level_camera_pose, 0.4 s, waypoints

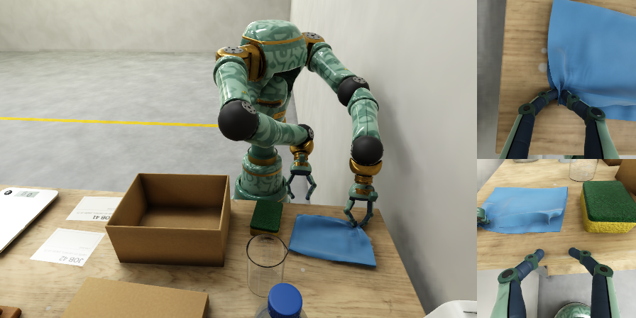R 150 468 530, -11 58 -81, -99 0 14, 27, tips 0 -19 97, 0 18 97. L 271 479 441, -6 89 -44, -99 0 14, 1, tips 0 9 97, 0 -2 97. Camera 490, -1 55 83, 100 2 0
R538617383489558419401500514027t500500500i500500500 L568620360494589456401500514001t500500500i500500500

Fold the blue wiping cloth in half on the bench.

R537617382489558419401500514027 L568620360494590456401500514000t500466467i500537443
